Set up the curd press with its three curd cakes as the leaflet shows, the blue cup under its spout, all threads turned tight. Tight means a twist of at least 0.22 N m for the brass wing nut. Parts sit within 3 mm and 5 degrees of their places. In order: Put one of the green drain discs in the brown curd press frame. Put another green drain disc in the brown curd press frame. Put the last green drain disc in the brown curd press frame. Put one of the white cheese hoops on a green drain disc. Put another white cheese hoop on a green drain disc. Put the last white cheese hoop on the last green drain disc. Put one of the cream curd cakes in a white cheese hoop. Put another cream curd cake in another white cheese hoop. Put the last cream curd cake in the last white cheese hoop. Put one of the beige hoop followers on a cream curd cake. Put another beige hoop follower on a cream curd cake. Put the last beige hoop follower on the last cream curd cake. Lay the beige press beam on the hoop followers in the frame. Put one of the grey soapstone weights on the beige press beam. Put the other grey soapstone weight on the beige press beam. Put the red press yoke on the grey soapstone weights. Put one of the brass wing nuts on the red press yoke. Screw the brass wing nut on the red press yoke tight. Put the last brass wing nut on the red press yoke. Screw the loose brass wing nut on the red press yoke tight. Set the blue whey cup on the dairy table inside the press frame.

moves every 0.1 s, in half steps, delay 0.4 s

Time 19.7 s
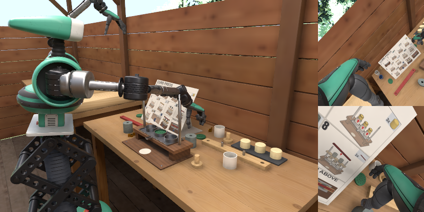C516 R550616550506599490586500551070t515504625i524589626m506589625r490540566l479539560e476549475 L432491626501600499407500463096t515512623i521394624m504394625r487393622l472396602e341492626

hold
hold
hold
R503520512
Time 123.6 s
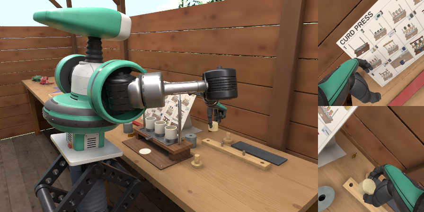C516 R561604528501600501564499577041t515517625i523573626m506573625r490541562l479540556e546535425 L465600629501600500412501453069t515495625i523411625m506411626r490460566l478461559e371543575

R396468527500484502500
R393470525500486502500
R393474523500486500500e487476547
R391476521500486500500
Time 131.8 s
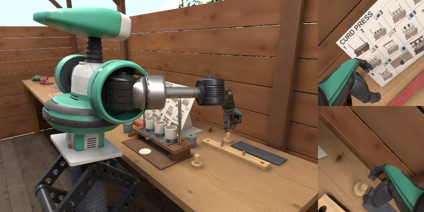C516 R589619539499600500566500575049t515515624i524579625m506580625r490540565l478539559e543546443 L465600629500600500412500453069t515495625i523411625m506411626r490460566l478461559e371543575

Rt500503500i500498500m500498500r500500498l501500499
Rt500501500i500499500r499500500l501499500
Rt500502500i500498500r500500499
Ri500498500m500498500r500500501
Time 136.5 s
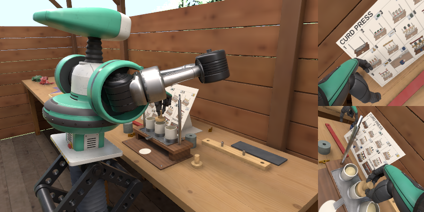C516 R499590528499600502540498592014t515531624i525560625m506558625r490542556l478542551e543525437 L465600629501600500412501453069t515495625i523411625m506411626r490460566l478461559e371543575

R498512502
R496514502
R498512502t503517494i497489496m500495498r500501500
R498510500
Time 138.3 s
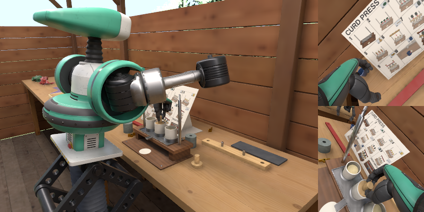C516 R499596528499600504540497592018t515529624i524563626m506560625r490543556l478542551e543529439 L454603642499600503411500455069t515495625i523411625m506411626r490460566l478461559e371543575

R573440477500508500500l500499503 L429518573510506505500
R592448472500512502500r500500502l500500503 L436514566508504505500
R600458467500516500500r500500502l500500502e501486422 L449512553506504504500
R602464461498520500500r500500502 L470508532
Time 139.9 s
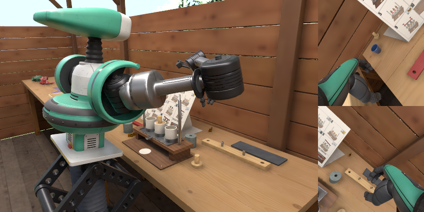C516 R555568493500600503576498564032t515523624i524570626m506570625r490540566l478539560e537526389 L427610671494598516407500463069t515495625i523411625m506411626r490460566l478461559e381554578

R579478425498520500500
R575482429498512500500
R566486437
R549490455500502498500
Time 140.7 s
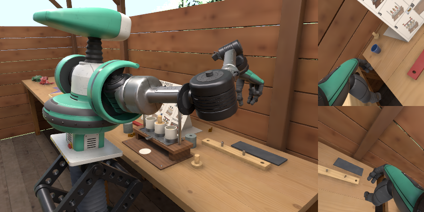C516 R585560463500600501591500541032t515523624i524570626m506570625r490540566l478539560e529532376 L427610671494598516407500463069t515495625i523411625m506411626r490460566l478461559e381554578

hold
hold
hold
hold
L500500498
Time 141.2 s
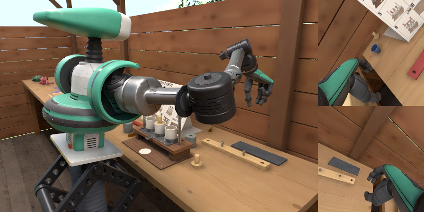C516 R588559460501600500592499540032t515523624i524570626m506570625r490540566l478539560e529533375 L427610671494598516407500463069t515495625i523411625m506411626r490460566l478461559e381554578

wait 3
B499501499
B497504495
B495509488
B492515480
L496500500 B488521474
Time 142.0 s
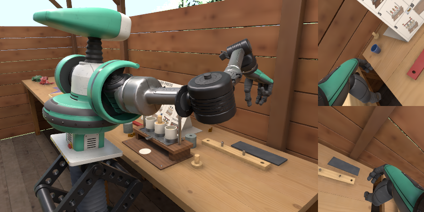C516 R588559460501600500592499540032t515523624i524570626m506570625r490540566l478539560e529533375 L427610671494598516407500463069t515495625i523411625m506411626r490460566l478461559e381554578

B485526468
B483530462
B481534456
B479538452
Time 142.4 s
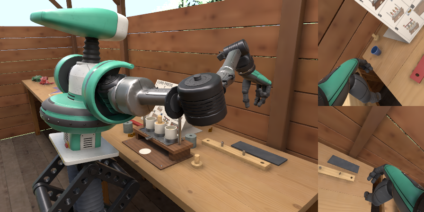C516 R582560455501600500593499536032t515523624i524570626m506570625r490540566l478539560e519533373 L432610673495598517405500468069t515495625i523411625m506411626r490460566l478461559e381553583

B478541448
L498502502 B476544444
B475547441
B474548439
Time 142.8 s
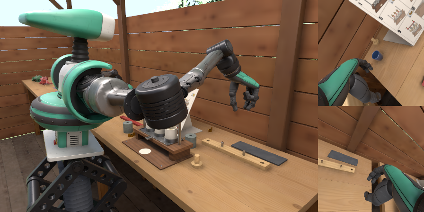C516 R566559443501600500597499524032t515523624i524570626m506570625r490540566l478539560e494533370 L443610678497598517402500479069t515495625i523411625m506411626r490460566l478461559e381553594

B474549438
B474550437
B474550438
B474548439
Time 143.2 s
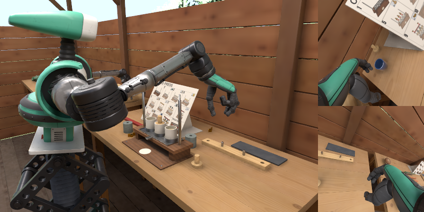C516 R543559431501600500600499508032t515523624i524570626m506570625r490540566l478539560e460533370 L459610683500598517400500496069t515495625i523411625m506411626r490460566l478461559e386553610

B475546441
B476545443
B477542447
B479539451
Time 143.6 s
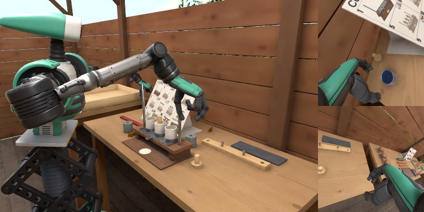C516 R520559423501600500600499493032t515523624i524570626m506570625r490540566l478539560e432533375 L476610685502598517401500511069t515495625i523411625m506411626r490460566l478461559e391553622

B481534456
B483530461
B485526467
B488521473
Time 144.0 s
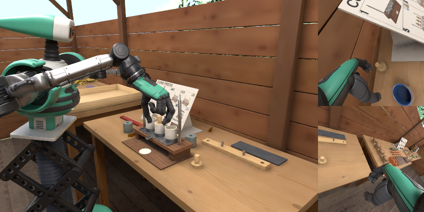C516 R495559419501600500597499477032t515523624i524570626m506570625r490540566l478539560e400533385 L492610684505598517404500526069t515495625i523411625m506411626r490460566l478461559e399553636

B491516480
B494510487
B497505494
hold
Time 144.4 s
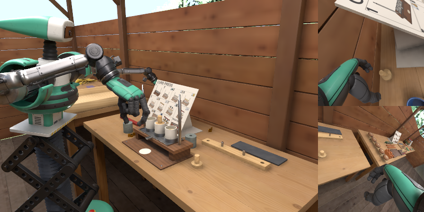C516 R478559418501600500594499467032t515523624i524570626m506570625r490540566l478539560e379533395 L503610682507598516407500536069t515495625i523411625m506411626r490460566l478461559e406553645

hold
hold
hold
L496496500t500499500i500502500m500502500
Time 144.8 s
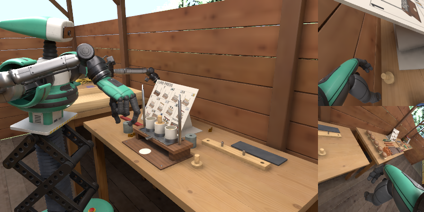C516 R473559418501600499593499464032t515523624i524570626m506570625r490540566l478539560e371533399 L507610681507598516408500539069t515495625i523411625m506411626r490460566l478461559e409553648

L494492496t500493500i500507500m500507500
L494496496t500489500i500512500m500512500
L496504498t500489500i500512500m500512500
Lt500490500i500506500m500505500
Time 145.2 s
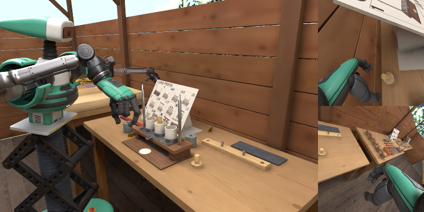C516 R473559418501600500593499464032t515523624i524570626m506570625r490540566l478539560e371533399 L507610681507598516408500539069t515495625i523412625m506412626r490460566l478461559e409553648

Lt500497500i500505500m500505500
L498500500t500497500
Lt500501500i500501500m500501500
Lt500494499i500502500m500503499
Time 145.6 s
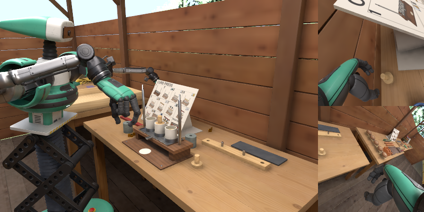C516 R473559418501600500593499464032t515523624i524570626m506570625r490540566l478539560e371533399 L506610680507598516408500539045t515484625i523424625m506424626r490460566l478461559e407552649

L506510494t500499500i500501500m500501500
L515532481t500493499i500504499m500505499r500500499l500500499
L518554475t499500500i501500500m500499500r500500501l501500500
L513566483i500499500m500499500r500500501
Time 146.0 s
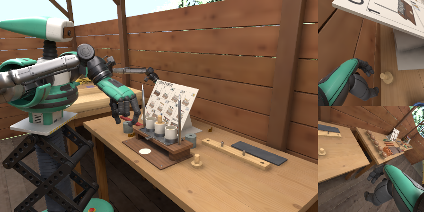C516 R473559418501600500593499464032t515523624i524570626m506570625r490540566l478539560e371533399 L506610680507598516408500539038t515480624i523427625m506427625r490460566l478461559e407552649

L505562492t500502500l500500501
L502550498
L500532500
hold
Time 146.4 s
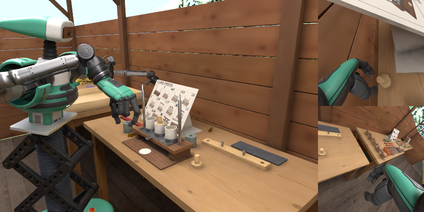C516 R473559418501600500593499464032t515523624i524570626m506570625r490540566l478539560e371533399 L508618677507599516408500539033t515477624i524429625m506429625r490460566l479461559e409555647

hold
L500500500500500500500
hold
hold
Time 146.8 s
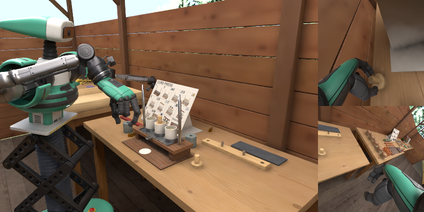C516 R473559418501600500593499464032t515523624i524570626m506570625r490540566l478539560e371533399 L509627677507599516408500539035t515478624i523428625m506428625r490460566l478461560e412561644

L500498500
hold
hold
L500498500
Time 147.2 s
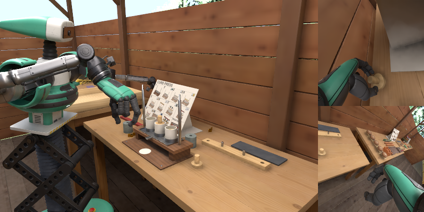C516 R473559418501600500593499464032t515523624i524570626m506570625r490540566l478539560e371533399 L509627676507599516408500539035t515478624i523428625m506428625r490460566l478461560e412561644

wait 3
Lt500496500i500504500m500505500
hold
Lt500496500i500504500m500505500
Lt500497500i500504500m500505500
Lt500497500i500504500m500505500
Lt500497500i500504500m500505500
Lt500497500i500504500m500505500
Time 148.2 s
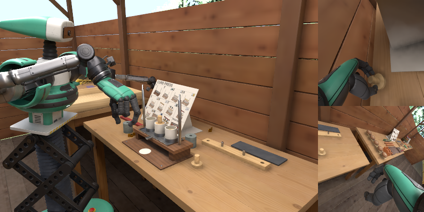C516 R473559418501600500593499464032t515523624i524570626m506570625r490540566l478539560e371533399 L509627677507599516408500539027t515474624i523432625m506433625r490460566l478461560e412561644

Lt500497500i500504500m500505500
Lt500499500i500504500m500501500
Lt500501500i500505500
Lt500496499i500501499m500503498r500500499
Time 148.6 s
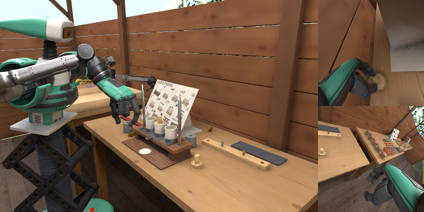C516 R473559418501600500593499464032t515523624i524570626m506570625r490540566l478539560e371533399 L509627677507599516408500539020t515472624i523436625m506438625r490460566l478461560e412561644

Lt501488497i499503498m500506497r500500497l501500498
Lt501488497m500505498
Lt501489497i499504499m500505498r500500497l501500497
L500486498t501489497i499505499m500506498r500500497
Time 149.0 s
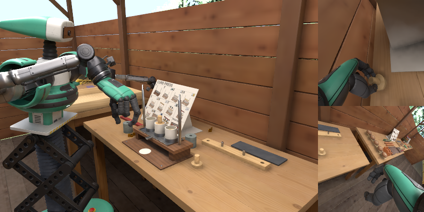C516 R473559418501600500593499464032t515523624i524570626m506570625r490540566l478539560e371533399 L509627676507599516408500539018t515472624i524440626m506440626r490460566l478461560e412561644

L500464498r500500497l501500497
L502434498t500488497i499506498r500500497
L504406494m499507497r500500497l500500498
L509388483l500500498
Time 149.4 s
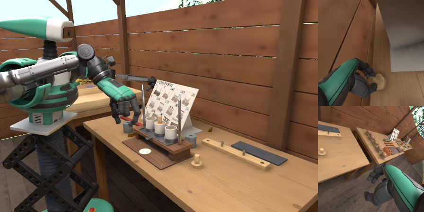C516 R473559418501600500593499464032t515523624i524570626m506570625r490540566l478539560e371533399 L509626676507599516408500539015t516470624i523439625m507441625r490460562l479461557e411560645

L512384475t501486496r500499497l500500498
L520388465l500499498
L525392454m500507497
L530398444i499506498r499499499l500499499
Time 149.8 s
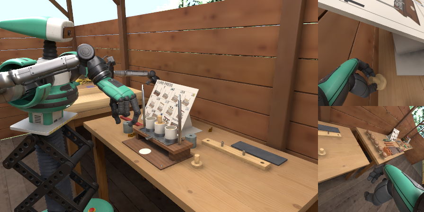C516 R473559418501600500593499464032t515523624i524570626m506570625r490540566l478539560e371533399 L510609675507598516408500539015t515470624i523439625m506441625r491460559l479461554e408554648

L532402438
L536406433e537488484
L536408433r500498499l500499499
L536408431500498500500
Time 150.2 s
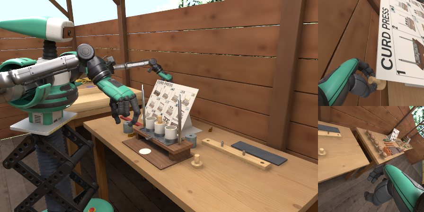C516 R473559418501600499593499464032t515523624i524570626m506570625r490540566l478539560e371533399 L513590668507598516408500539015t515470624i523439625m506441625r491459557l479460552e409550648

L535410429500494500500
L533414422500488500500t501485496i499507498m499508497
L524422414500482500500t501484495
L510440403500478500500
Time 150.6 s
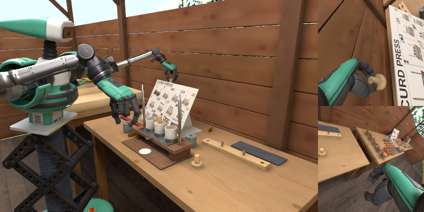C516 R473559418501600499593499464032t515523624i524570626m506570625r490540566l478539560e371533399 L520571655507599516408500539015t515470624i523439625m506441625r490458556l478459551e416548645

L491466394500478500500
L475492389500478500500
L463510390500478500500
L457516391498480500500e490508507
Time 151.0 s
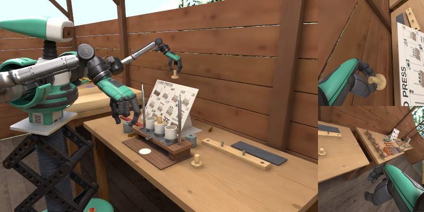C516 R473559418501600499593499464032t515523624i524570626m506570625r490540566l478539560e371533399 L526553636505599516404500528014t515469624i523439625m505441625r490457556l478458551e427544638

L453514391498486500500
L451508391498490502500
L451506391
L451504391
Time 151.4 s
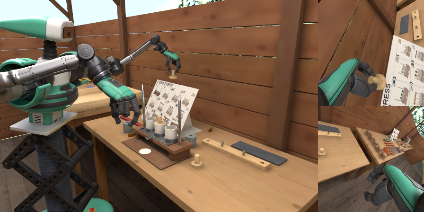C516 R473559418501600500593499464032t515523624i524570626m506570625r490540566l478539560e371533399 L520553616503598517401501515014t515469624i523439625m505441625r490457556l478458551e426546638

L451504391
L451502391
L451500391
L451502389e543500453
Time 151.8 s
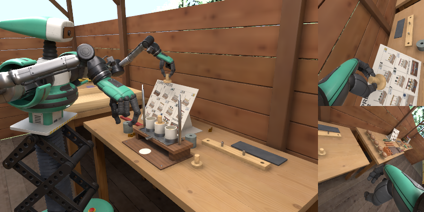C516 R473559418501600500593499464032t515523624i524570626m506570625r490540566l478539560e371533399 L509555591502599517400501509014t515469624i523439625m505441625r490457556l478458551e429548636

L451506389e541488453
L451516395e535474460
L453536401e530480464
L460562416e524506464
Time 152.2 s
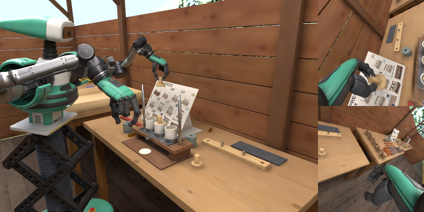C516 R473559418501600499593499464032t515523624i524570626m506570625r490540566l478539560e371533399 L498555569502599517400500509014t515469624i523439625m505441625r490457556l478458551e436550628

L472586438e512530475
L482604463e499542490
L491608483e488544505
L498594494t500485495i499508497m500509496e487536509
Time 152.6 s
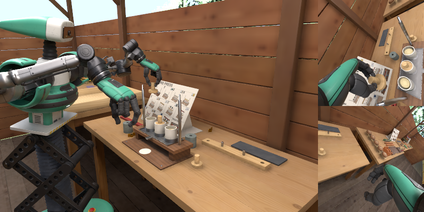C516 R473559418501600500593499464032t515523624i524570626m506570625r490540566l478539560e371533399 L489562549502598517400501509014t515469624i523439625m505441625r490457556l478458551e443547620

L498572500
L498544500
L500518500t499490497i499504498m500506497
Li499504499
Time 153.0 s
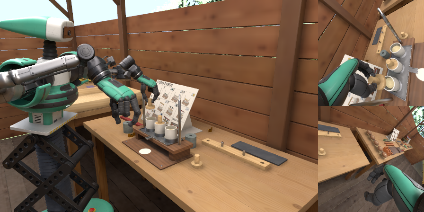C516 R473559418501600500593499464032t515523624i524570626m506570625r490540566l478539560e371533399 L487583544501599517400500509014t515469624i523439625m505441625r490457556l478458551e441555619

hold
Lt500489497
L500500500
L500510502500500498500
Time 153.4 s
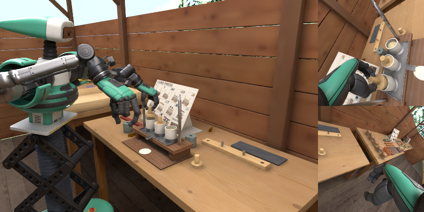C516 R473559418501600500593499464032t515523624i524570626m506570625r490540566l478539560e371533399 L486589544501599517400500509015t515470624i523439625m506441625r490457556l478458551e440557620

L502518502t500488497i500505498
L502518502502500498500m500507497
L500514502t500487496i499506498
L500512502t501487496
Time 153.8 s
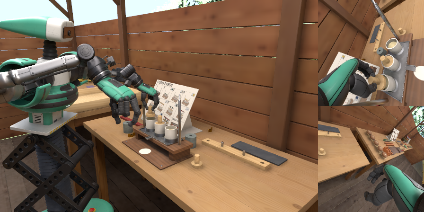C516 R473559418501600500593499464032t515523624i524570626m506570625r490540566l478539560e371533399 L487589544502599517400501509015t515470624i523439625m506441625r490457556l478458551e440558620

L498512500
L496514502t501486496
L494514502m500508497
L496512502
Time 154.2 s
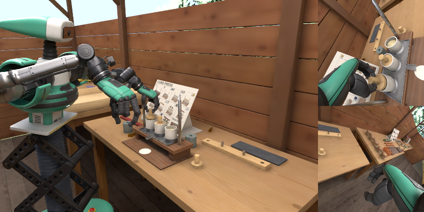C516 R473559418501600500593499464032t515523624i524570626m506570625r490540566l478539560e371533399 L487593544503598518400501509015t515470624i524440625m506441625r490457556l478458551e440559620

L498510500
hold
hold
hold
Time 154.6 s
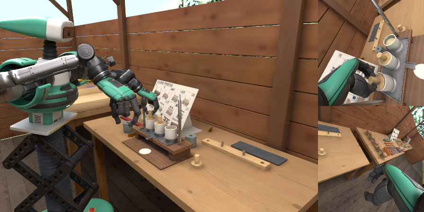C516 R473559418501600500593499464032t515523624i524570626m506570625r490540566l478539560e371533399 L486596545503598518400501509015t515470624i523439625m506441625r490457556l478458551e439560621

hold
Lt501485496m500508496
Li499507498
L500502500
Lt501484495m499509496
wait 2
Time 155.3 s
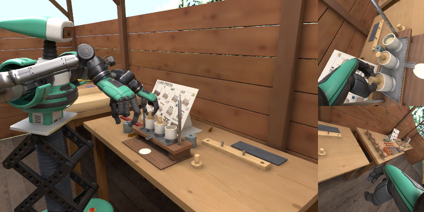C516 R473559418501600500593499464032t515523624i524570626m506570625r490540566l478539560e371533399 L486596545503598518400501509014t515470624i524439625m506441625r490457556l478458551e439560621

Lt500492498i499503499m500504498
Lt500501500i500501500m501500500
Li500499500m501499500
L498498502t500501500i500498500m500498500
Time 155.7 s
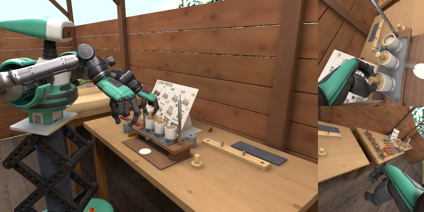C516 R473559418501600500593499464032t515523624i524570626m506570625r490540566l478539560e371533399 L486597545503598518400501509014t515469624i524440625m506441625r490457556l478458551e439560621

Lt500502500i500498500m500498500
Lt500503500i500497500m500497500
Lt500506500i500494500m500491500r500502504l500501503
Lt500503500i500494500r500501504
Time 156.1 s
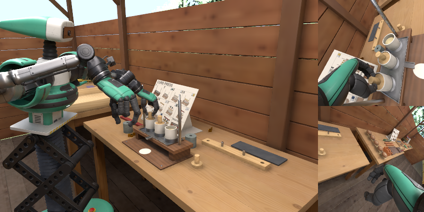C516 R473559418501600500593499464032t515523624i524570626m506570625r490540566l478539560e371533399 L486597545503598518400501509018t515472624i524438625m506439625r490457556l478458551e439560621

Lr500502507l501502506
hold
Lr500500503l500500503
Lr500500502l500500502
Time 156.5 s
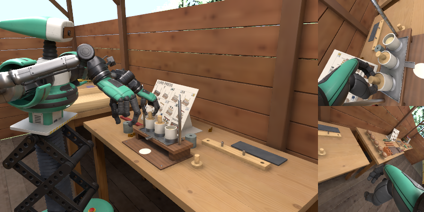C516 R473559418501600500593499464032t515523624i524570626m506570625r490540566l478539560e371533399 L486597545503598518400501509028t515476624i524433625m506433625r490458558l478459552e439560621

Lr500500502l500500502
hold
L500486496r500500501
L497462490
L488454471
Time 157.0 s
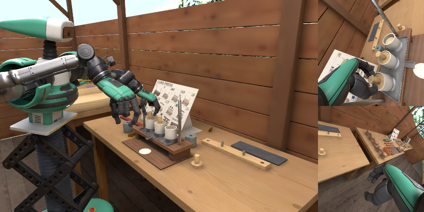C516 R473559418501600500593499464032t515523624i524570626m506570625r490540566l478539560e371533399 L486597545503598518400501509031t515476624i524431625m506430625r490459565l478461559e439560621

L474468446
L461494420500502500500e536504435
L450514407498506500500e533512426
L441526404496510502500e525520428
L435532404492518503500e514526435
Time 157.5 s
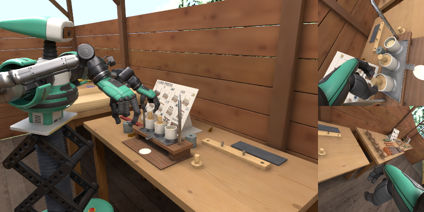C516 R473559418501600499593499464032t515523624i524570626m506570625r490540566l478539560e371533399 L484590541503598517400502509031t515476624i524431625m506430625r490459565l478461559e442559616

L436532406488524503500e506528445
L436532406486530503500e503528452
L436534406486534505500e501528454
L438532406486536505500e501524454
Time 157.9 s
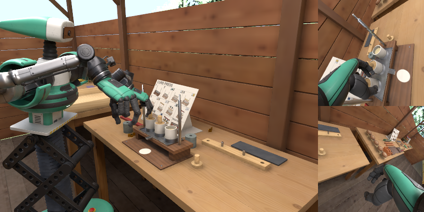C516 R473559418501600500593499464032t515523624i524570626m506570625r490540566l478539560e371533399 L474593523503599516401501514031t515476624i524431625m506430625r490459565l478461559e447563602

L439532404488536505500e499522450
L441530404488532505500e496522442
L448530415490524505500
L462540438
